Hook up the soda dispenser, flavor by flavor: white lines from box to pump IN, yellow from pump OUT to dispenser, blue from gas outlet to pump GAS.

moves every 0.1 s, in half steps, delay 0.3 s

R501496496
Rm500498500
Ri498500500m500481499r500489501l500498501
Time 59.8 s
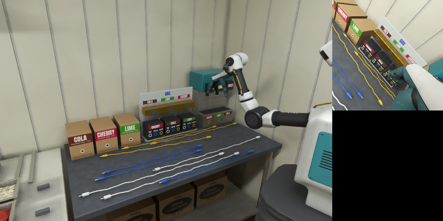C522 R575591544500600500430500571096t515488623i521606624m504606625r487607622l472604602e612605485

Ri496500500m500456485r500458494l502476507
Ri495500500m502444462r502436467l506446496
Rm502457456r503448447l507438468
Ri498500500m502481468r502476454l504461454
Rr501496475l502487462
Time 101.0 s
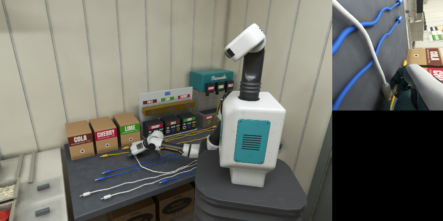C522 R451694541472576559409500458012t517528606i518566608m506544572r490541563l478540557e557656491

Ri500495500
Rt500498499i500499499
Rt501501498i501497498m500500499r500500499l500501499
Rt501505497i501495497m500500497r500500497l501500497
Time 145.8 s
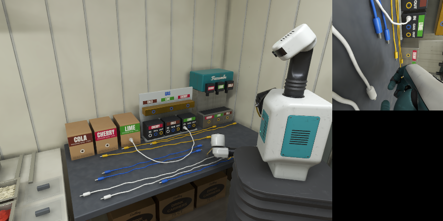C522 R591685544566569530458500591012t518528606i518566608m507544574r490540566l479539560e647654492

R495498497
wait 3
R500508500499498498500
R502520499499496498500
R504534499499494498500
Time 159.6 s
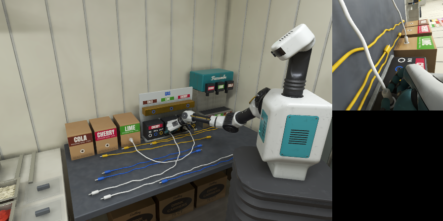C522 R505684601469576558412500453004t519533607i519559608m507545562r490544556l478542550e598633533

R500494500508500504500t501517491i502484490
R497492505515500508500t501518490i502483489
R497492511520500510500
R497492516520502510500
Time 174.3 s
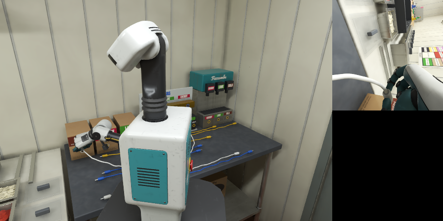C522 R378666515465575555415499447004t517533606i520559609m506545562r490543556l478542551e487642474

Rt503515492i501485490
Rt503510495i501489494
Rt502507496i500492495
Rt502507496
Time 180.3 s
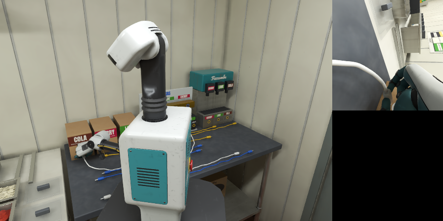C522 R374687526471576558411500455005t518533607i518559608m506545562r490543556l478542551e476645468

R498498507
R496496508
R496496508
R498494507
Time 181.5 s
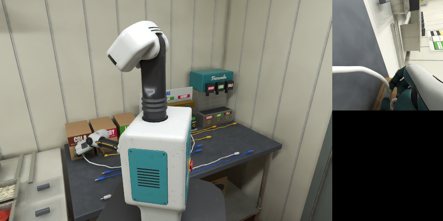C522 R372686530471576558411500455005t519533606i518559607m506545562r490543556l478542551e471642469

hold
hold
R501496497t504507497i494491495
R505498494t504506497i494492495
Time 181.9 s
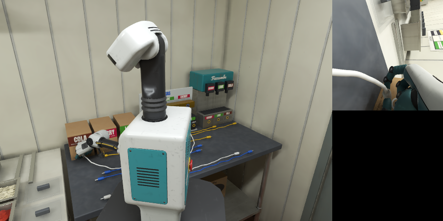C522 R372687530471576558411500455003t516534606i526558607m506545562r490543556l478542551e472642469

R512496477
R520496464t503508496i500490494
R517496467t502507497i501492496
hold
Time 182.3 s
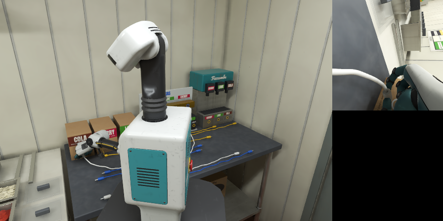C522 R372688530471576558411500455004t517534606i520559608m506545562r490543556l478542551e472642469

Rt500507497
Rt500508496
R501496497
R502494499501498502500
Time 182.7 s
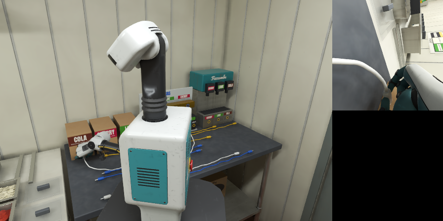C522 R375687525471576558411500455004t520533607i519559608m506545562r490543556l478542551e477645468

R501492502503498503500
R497490505505496503500
R497490503505496503500
R497488503505496503500
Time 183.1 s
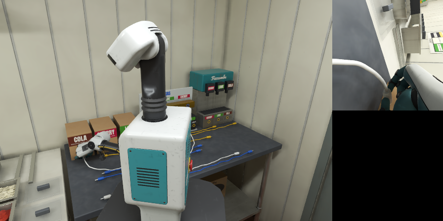C522 R375687525470576558411500454005t519533607i519559608m506545562r490543556l478542551e477645468

R497490503505498503500
R497490505505498503500
R497490503505496503500
R497488503505496503500
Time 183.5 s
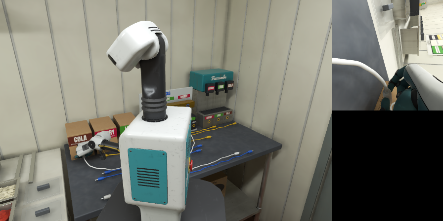C522 R374686526467573560412500452005t519533607i519559608m506545562r490543556l478542551e477645469

R497488503505496503500
R497490505
R497494505
R496494508
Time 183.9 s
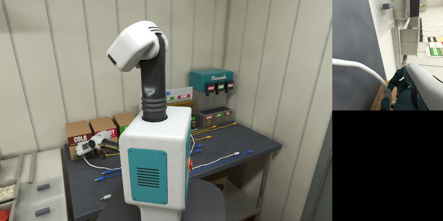C522 R373685527465571561413500450005t519533607i519559608m506545562r490543556l478542551e477644469

R496496508
R496494508
R497494505
R498492507
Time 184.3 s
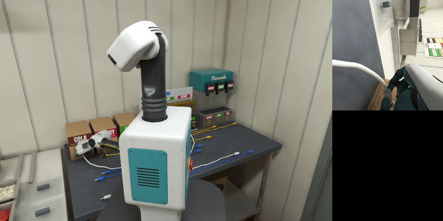C522 R372684529464570562414500449005t519533607i519559608m506545562r490543556l478542551e476643470

R498494507
R497494509t500509496i501491495
R495496510t500511495i502489494
R501496497t500514493i502487493
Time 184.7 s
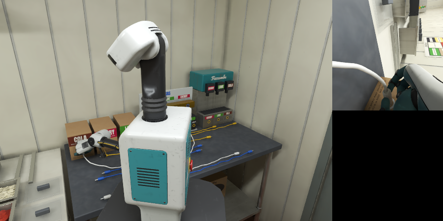C522 R371684531464570562414500449005t519533607i519559608m506545562r490543556l478542551e474642470

Rt500515492i503487492
Ri502486492
hold
Rt501515492
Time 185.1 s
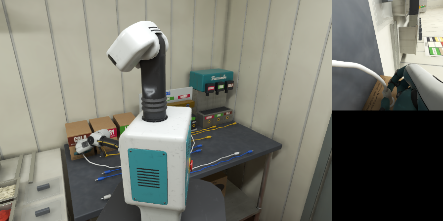C522 R371684532464570562414500449004t519533607i519559608m506545562r490543556l478542551e473642470

hold
Rt501517491i501484490
R500496500503500501500t502518490i502484489
R499496504508500504500
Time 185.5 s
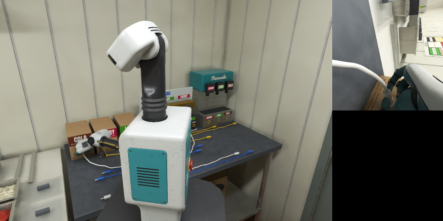C522 R371684531464570562414500449004t519533607i520559608m506545562r490543556l478542551e474642470

R497496509510500505500
R496494514510500505500
R495494518508500504500
R493494519
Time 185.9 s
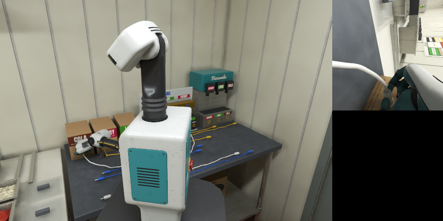C522 R371684531463568563414500449004t519533607i518559608m506545562r490543556l478542551e474642470

R495494518t499518491
hold
hold
hold
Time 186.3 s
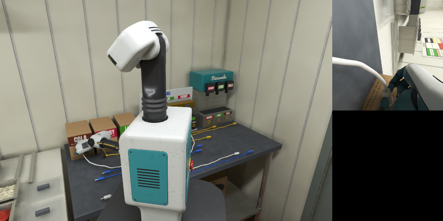C522 R370684533461565566414500449004t522533606i518559607m506545562r490543556l478542551e473642470

hold
hold
Rt497517491
R501494504
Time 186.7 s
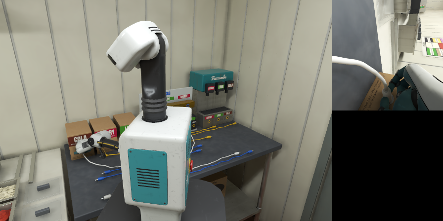C522 R370684534461565566414500449004t521533606i518559607m506545562r490543556l478542551e472642470

R502496499
R501496497t498511495i502489495
R501496497t500502499i500498499
Rt501498500i500501499
R501496497t501496500i500504499
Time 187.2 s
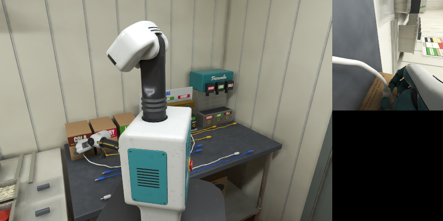C522 R370684534461564566414500449004t521533607i518559608m506545562r490543556l478542551e473642470

Rt500495500i499505500
Rt500496500
Rt498498500i499503500m500499504r500499502l500499501
Rt498500500m500498507r500498506l501498505
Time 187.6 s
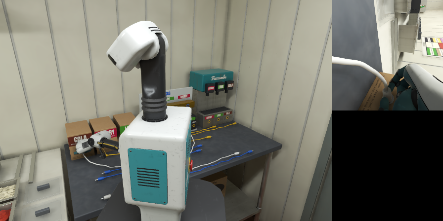C522 R370684534461564566414500449008t521531607i518562607m506545562r490543556l478542551e473642470

R505486494t497500500i500501500m500499509r500499505l500499504
R510468484r500499503l500499503
R515448474500496500500t498500500m500501505r500498504l500500502
R518434465501486502500
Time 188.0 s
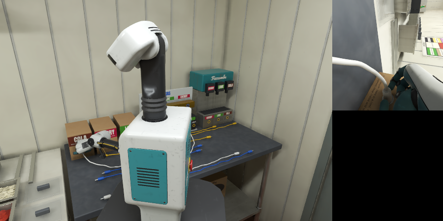C522 R370684534461564566414500449011t520528607i517566608m506543567r490541559l479540554e473642470

R523434461503476503500m500500502
R526448456503466501500r500500502l500500502
R529464453503462497500
R533478452503460495500r500501501
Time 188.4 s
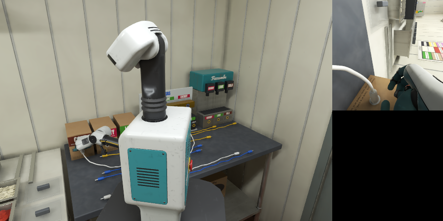C522 R372674529457564564417500445012t518528607i517566608m506544573r490539564l478540556e479643472

R537488451504458492500r500501501l501500501
R541494451504458492500l501500501
R543498451506460492500
R544502453505460490500l500499501
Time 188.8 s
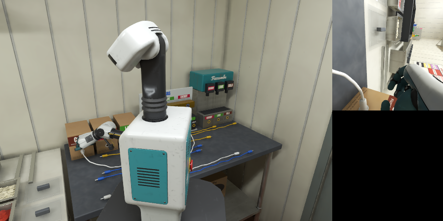C522 R378668520444563553433503426012t517528607i517566608m506543574r490540565l478540558e491638480

R543502451505460490500
R540498447504460492500
R537496444505460494500
R535492439503458497500
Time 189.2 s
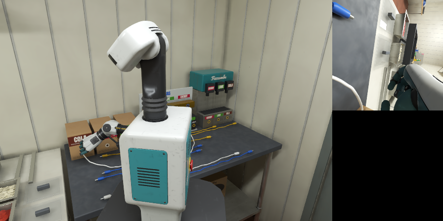C522 R385669510435565539456510411012t517528607i517566608m506543574r490540566l479539559e500630487

R533490433502458499500
R533490426502458499500
R533492420500460500500
R538494415498458501500
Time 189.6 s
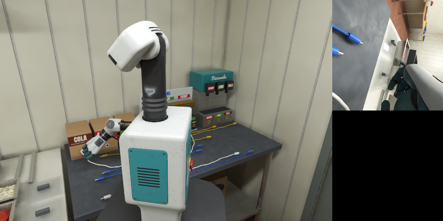C522 R393668498429566523482514403012t517528607i517566608m506543574r490540566l479539559e505622492

R543498411496460501500
R550502406494460502500
R556506407494462500500
R563514409492466496500
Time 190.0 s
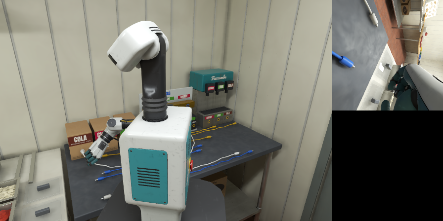C522 R400667482425566502509514401012t517528607i517566608m506543574r490540566l479539559e508616495

R570520415492470494500
R576526421491474492500
R576534430491478490500
R573544439492482488500
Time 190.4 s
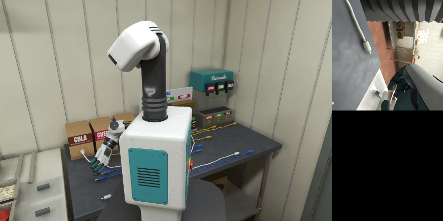C522 R411670463427566482533510406012t517528607i517566608m506543574r490540566l479539559e512611496

R557550455493488490500
R530550476
R510542491
R499524498
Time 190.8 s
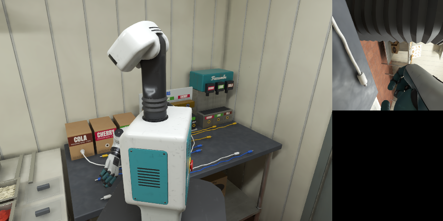C522 R426677449435569468546502411012t517528607i517566608m506543574r490540566l479539559e516611495

hold
hold
hold
hold
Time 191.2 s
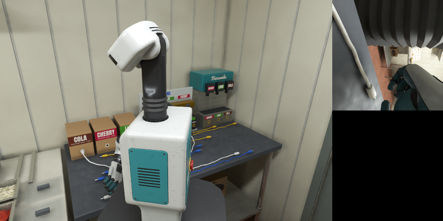C522 R429685448436569466547500412012t517528607i517566608m506543574r490540566l479539559e520622489

hold
hold
R497498497
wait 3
R502510499500498500500
R504522499
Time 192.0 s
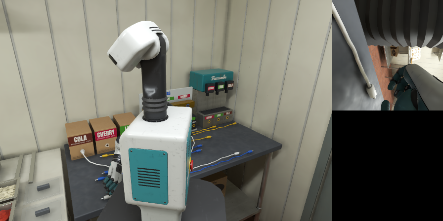C522 R429685448436569466547500412012t517528607i517566608m506543574r490540566l479539559e520622488

R505536496
R505542494500498500500
R503538497
R501528497
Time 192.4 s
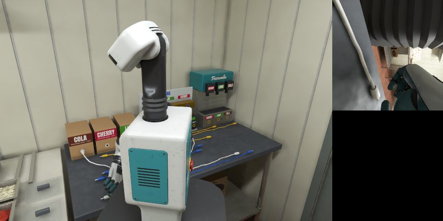C522 R429688448436569465548500412012t517528607i517566608m506543574r490540566l479539559e520625486

hold
R499504498
hold
hold
